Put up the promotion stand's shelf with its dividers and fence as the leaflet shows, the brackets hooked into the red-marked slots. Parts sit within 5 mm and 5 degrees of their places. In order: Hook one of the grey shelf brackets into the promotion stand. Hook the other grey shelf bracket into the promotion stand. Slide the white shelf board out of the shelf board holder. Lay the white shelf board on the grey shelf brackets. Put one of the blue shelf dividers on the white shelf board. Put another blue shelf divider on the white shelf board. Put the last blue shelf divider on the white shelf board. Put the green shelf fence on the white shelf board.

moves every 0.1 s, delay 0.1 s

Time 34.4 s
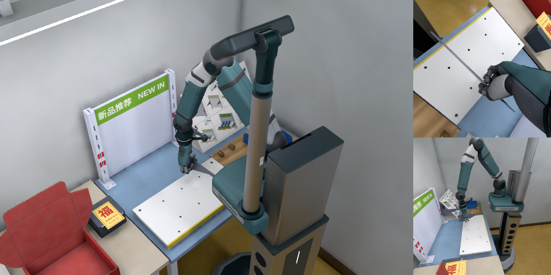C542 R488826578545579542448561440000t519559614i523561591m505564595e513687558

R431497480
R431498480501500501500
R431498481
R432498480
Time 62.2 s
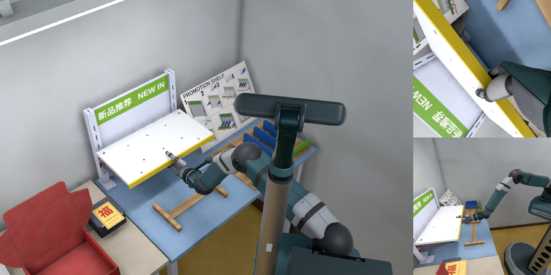C542 R464810576432459560480590539011t515546623i520573625m503571625e537733494

hold
hold
R500496500
Rt499526485m501485495
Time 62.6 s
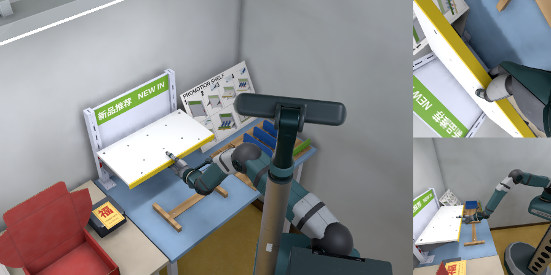C542 R464811576432458560480590540011t515546623i520573625m503571625e537733494

R500497500503500502500
hold
hold
hold
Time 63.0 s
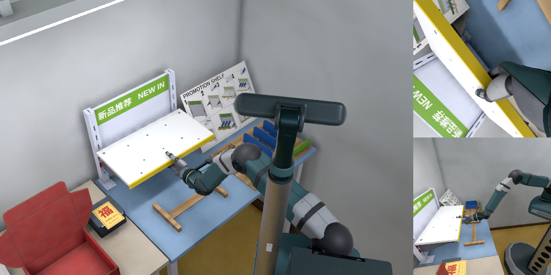C542 R464811576432458560480589540011t515546622i520573625m503571625e537734494

hold
R501495499
hold
hold
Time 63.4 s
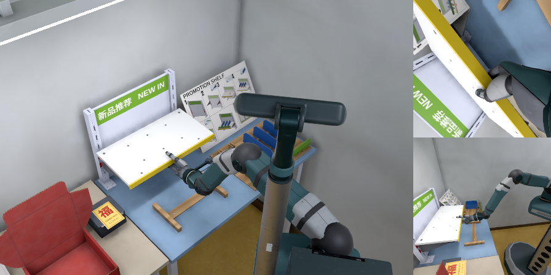C542 R464810576432458560480589540011t515545622i520572625m503571625e537733494

hold
R499498501
R498500502
R497501503501500501500
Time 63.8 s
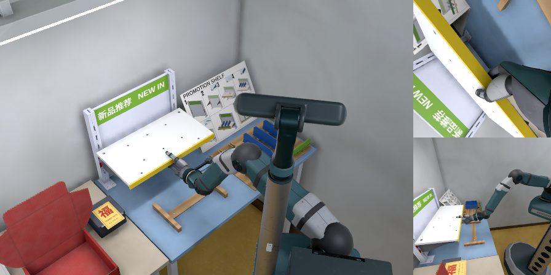C542 R464810576432458560480589540011t515545622i520572625m503571625e536734494

R497501503
R497501503501500501500
R498501503
R498501503
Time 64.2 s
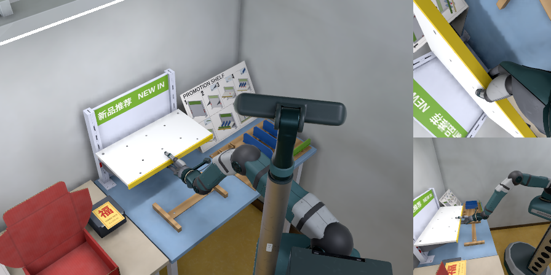C542 R462812577431459560481590539011t515545623i520572625m503571625e536735494

R499500502502500501500
hold
hold
R499498501
R500499500
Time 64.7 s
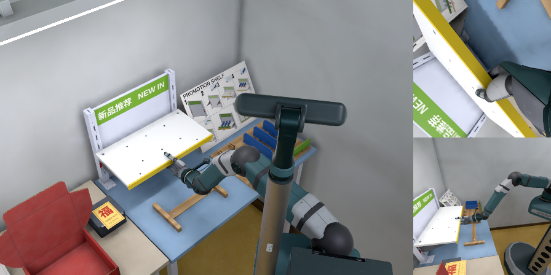C542 R462813578431460560481590539011t515545622i520572625m503570625e536737494

R500499500
R501499499
R502499498
R502499498
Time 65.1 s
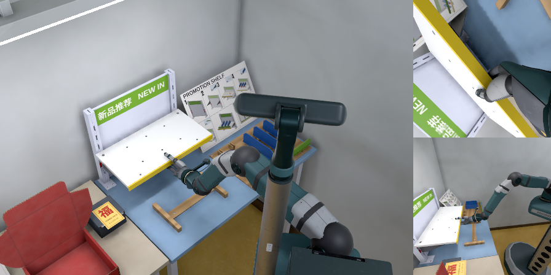C542 R462814578431460560481590539011t515545622i520572625m503571625e536737494

R501499499
R500499500
hold
hold
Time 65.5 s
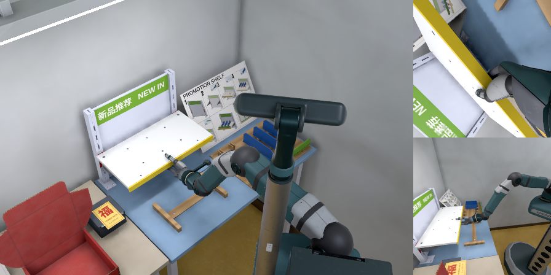C542 R463815577431460561481590539011t515545623i520572625m503571625e536738494

hold
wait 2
R501499499500500500500t499514493i500488497m501493498
Rt500499500i500499500m500499500
Rt500498500i500502500m500502500
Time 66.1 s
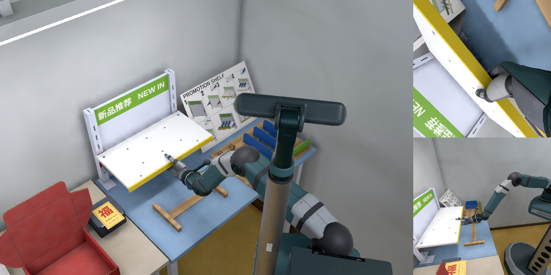C542 R463815577431461561482591537012t515545623i520573625m503571625e536737494

Rt500496500i500504500m500504500
Rt500482501i500510500m500511500
Rt500471502i501517500m501518500
Ri501518500
